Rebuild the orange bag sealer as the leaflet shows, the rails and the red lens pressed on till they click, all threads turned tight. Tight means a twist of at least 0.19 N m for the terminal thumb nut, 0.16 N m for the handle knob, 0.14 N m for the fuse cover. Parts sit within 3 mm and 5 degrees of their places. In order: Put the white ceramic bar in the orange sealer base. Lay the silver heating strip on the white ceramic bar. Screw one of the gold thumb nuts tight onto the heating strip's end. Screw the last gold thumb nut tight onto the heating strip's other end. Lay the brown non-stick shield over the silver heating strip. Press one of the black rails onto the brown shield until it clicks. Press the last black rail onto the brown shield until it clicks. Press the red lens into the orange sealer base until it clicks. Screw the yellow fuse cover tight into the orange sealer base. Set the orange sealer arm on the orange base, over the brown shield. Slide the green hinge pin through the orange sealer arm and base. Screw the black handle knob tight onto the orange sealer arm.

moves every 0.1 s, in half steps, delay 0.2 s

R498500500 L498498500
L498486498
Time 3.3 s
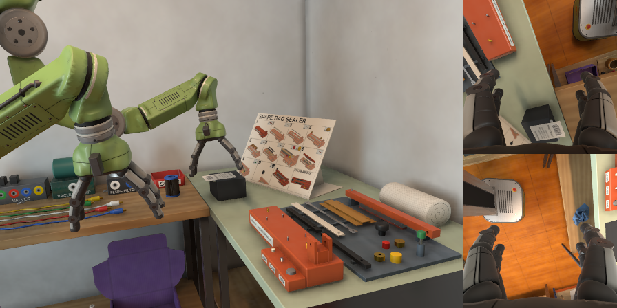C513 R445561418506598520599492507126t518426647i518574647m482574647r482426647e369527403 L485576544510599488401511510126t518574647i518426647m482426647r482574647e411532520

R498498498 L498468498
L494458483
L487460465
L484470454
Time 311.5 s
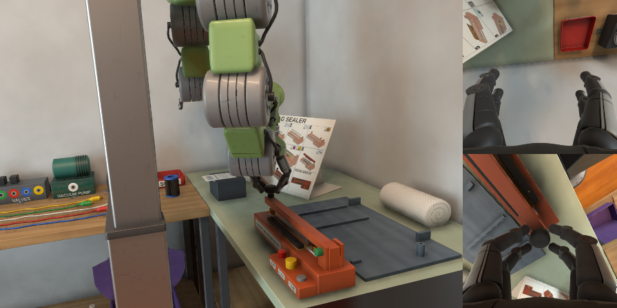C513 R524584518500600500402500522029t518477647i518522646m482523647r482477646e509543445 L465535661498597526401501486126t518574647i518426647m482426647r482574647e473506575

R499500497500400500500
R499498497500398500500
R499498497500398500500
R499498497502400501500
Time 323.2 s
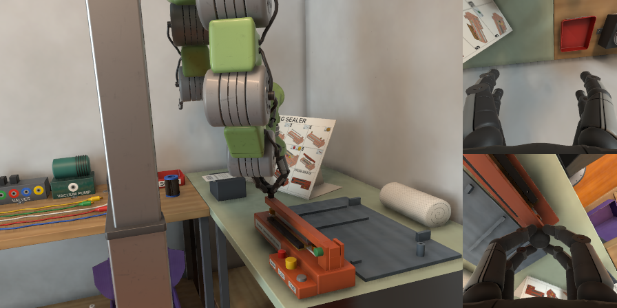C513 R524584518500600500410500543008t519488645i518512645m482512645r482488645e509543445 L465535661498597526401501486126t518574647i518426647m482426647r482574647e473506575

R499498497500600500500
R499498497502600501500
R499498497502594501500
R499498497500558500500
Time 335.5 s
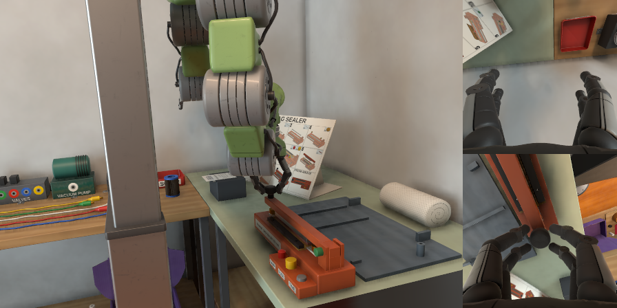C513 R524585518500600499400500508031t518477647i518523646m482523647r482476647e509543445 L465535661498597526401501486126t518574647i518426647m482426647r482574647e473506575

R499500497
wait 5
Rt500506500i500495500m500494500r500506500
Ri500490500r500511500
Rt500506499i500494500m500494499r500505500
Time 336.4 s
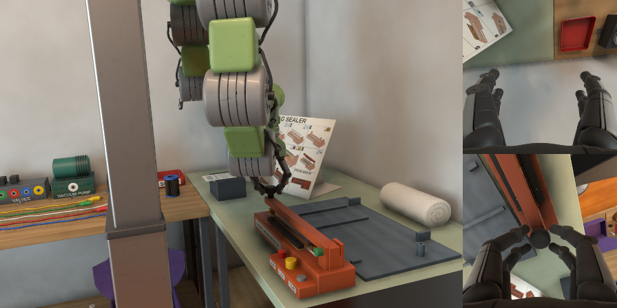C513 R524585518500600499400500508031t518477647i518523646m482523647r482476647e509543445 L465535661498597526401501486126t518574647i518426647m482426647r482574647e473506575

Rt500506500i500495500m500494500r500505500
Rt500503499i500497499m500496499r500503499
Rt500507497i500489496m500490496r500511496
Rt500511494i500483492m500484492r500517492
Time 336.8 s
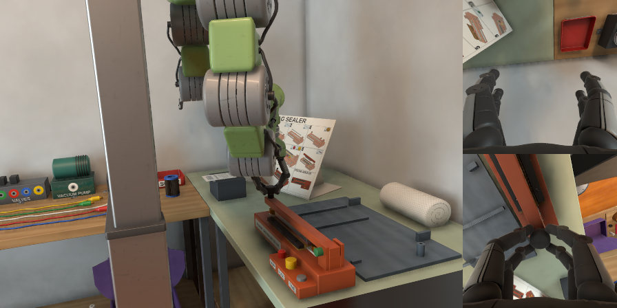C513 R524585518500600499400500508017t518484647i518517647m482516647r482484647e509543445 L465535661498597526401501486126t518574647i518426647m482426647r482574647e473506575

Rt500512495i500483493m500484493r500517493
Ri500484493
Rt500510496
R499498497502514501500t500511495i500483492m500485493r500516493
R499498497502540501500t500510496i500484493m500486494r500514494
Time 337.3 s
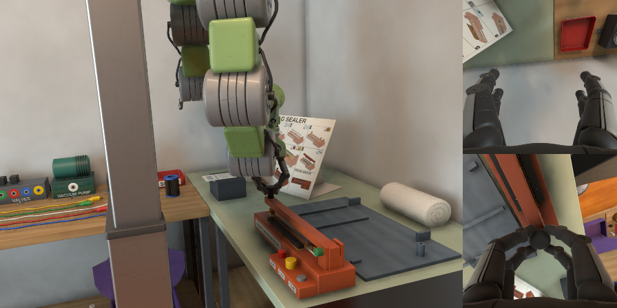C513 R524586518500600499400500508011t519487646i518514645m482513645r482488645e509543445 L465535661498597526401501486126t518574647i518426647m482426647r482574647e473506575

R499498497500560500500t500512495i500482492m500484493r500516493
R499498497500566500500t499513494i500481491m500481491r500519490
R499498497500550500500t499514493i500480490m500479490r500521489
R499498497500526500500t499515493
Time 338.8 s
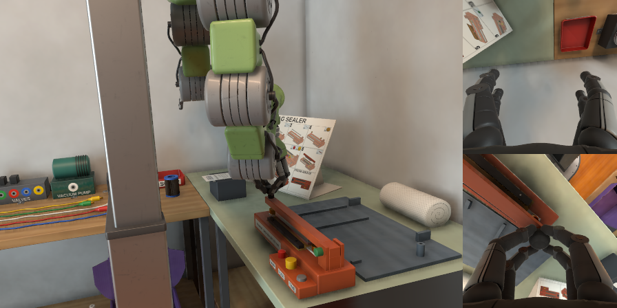C513 R524585518500600500415500552006t519488645i518509644m482511645r482491645e509545445 L465535661498597526401501486126t518574647i518426647m482426647r482574647e473506575

hold
Rt499508496i500490494m500488494r500511494
Rt499492500i500508500m500506500r500492500
Rt499482501i500521502m500519502r500479502
Rt499481502i500524503m500521503r500476503
Rt500486501i500521502m500517502r500477502
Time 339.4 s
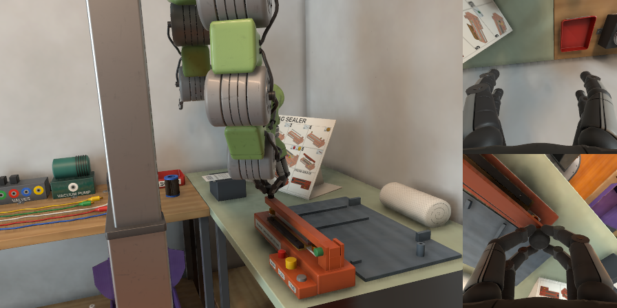C513 R524586518500600500415500552008t519486645i518510644m482512644r482490644e508545445 L465535661498597526401501486126t518574647i518426647m482426647r482574647e473506575

Rt500495500i500508500m500507500r500492500
Rt501500500i500501500r500499500
Rt500501500r500502500
Rt500501500m500499500r500502500
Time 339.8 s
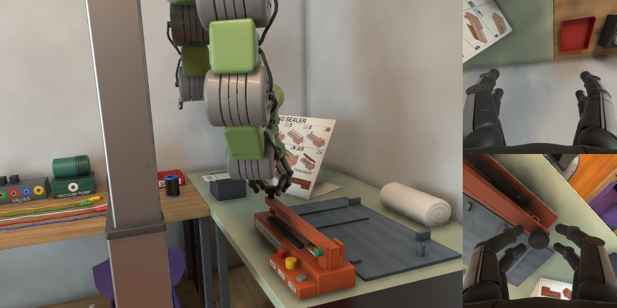C513 R524585518500600500416500554051t518467647i518534646m482532647r482466647e508545445 L465535661498597526401501486126t518574647i518426647m482426647r482574647e473506575

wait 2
R499496497
R499482497
R499468497
R501462496
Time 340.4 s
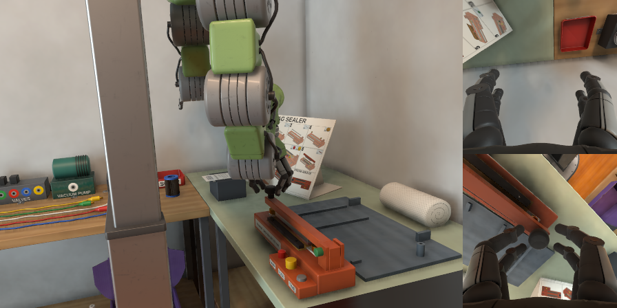C513 R524585518500600500416500555049t518468647i518532647m482532647r482468647e509544445 L465535661498597526401501486126t518574647i518426647m482426647r482574647e473506575

R505462491501500498500
R522472480504500495500
R540484463507500492500
R558494448511500487500
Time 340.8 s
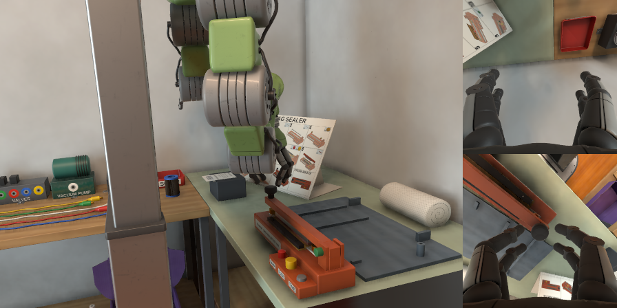C513 R525577517500600501416500555049t518468647i518532647m482532647r482468647e509541446 L465535661498597526401501486126t518574647i518426647m482426647r482574647e473506575

R570500438512500483500
R576504435510500482500
R577504436510500484500
R577504436510500484500
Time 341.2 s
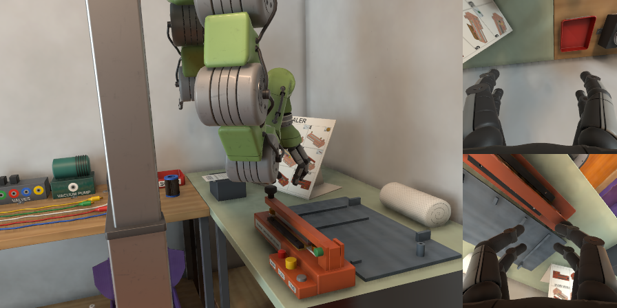C513 R537576508509599508416503555049t518468647i518532647m482532647r482468647e508544435 L465535661498597526401501486126t518574647i518426647m482426647r482574647e473506575

R577506436508500484500
R577506438506502483500
R577504436506502483500
R577506436503500484500
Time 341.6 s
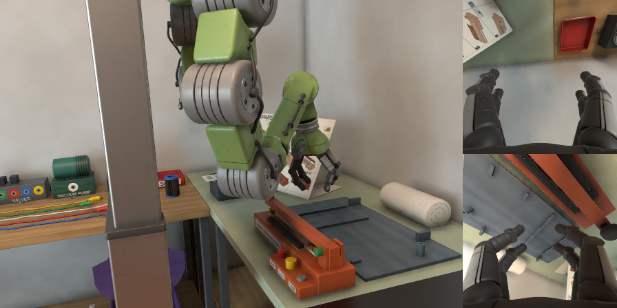C513 R555577494520597516417508555049t518468647i518532647m482532647r482468647e505548424 L465535661498597526401501486126t518574647i518426647m482426647r482574647e473505575

R577506436503502484500
R577504436503502484500
R577504438501502485500
R574504441500502487500
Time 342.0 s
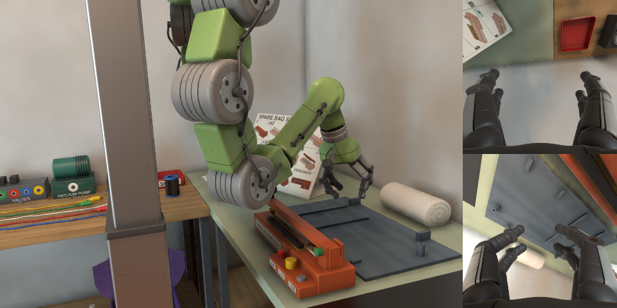C513 R570578482529594519418514556049t518468647i518532647m482532647r482468647e501549419 L465535661498597526401501486126t518574647i518426647m482426647r482574647e473505575

R568506445500502487500
R553504457500500489500
R536502470498500493500
R517500483
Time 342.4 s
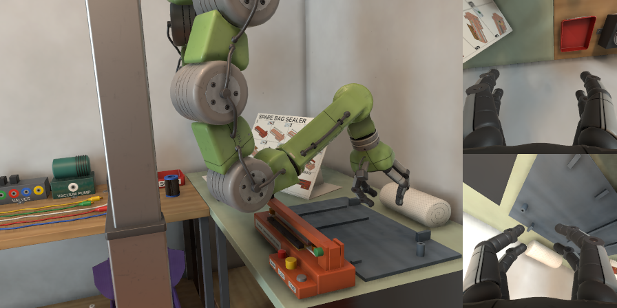C513 R589579468540590520421522557049t518468647i518532647m482532647r482468647e501550420 L465535661498597526401501486126t518574647i518426647m482426647r482574647e473505575

R505500493
hold
hold
hold
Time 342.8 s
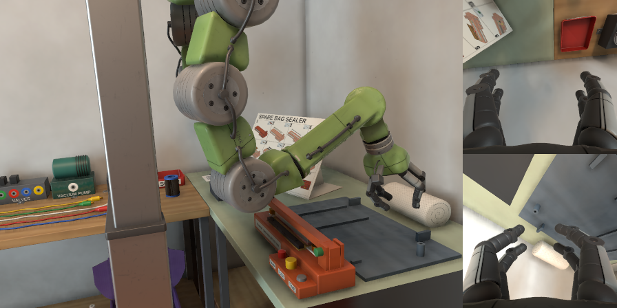C513 R594579464542589520421525557049t518468647i518532647m482532647r482468647e502550420 L465535661498597526401501486126t518574647i518426647m482426647r482574647e473505575

hold
hold
hold
hold
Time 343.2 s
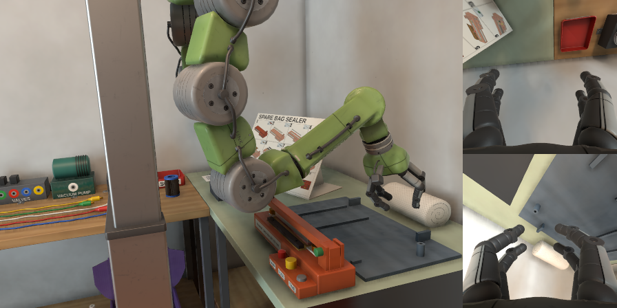C513 R594579464542588520422525557049t518468647i518532647m482532647r482468647e502550420 L465535661498597526401501486126t518574647i518426647m482426647r482574647e473505575

hold
hold
hold
hold
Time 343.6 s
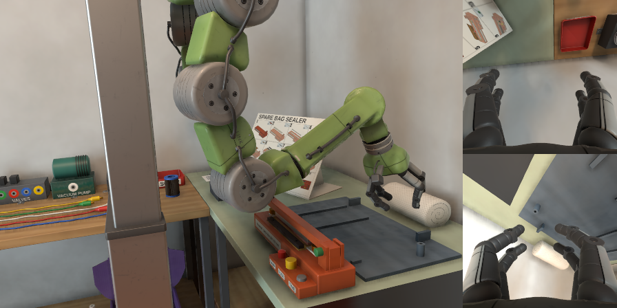C513 R594579464542588519422525557049t518468647i518532647m482532647r482468647e502550420 L465535661498597526401501486126t518574647i518426647m482426647r482574647e473506575

done
